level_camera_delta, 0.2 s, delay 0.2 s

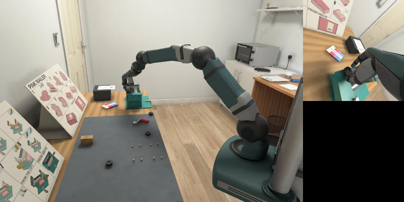R -138 411 1130, 0 100 0, -75 0 67, 18, tips 14 23 124, 16 67 125, 6 43 75. Base. Camera 527, 0 39 92, 100 -1 0

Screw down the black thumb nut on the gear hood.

R485500479500496500497t503505499i500502500m500500500 B500500500
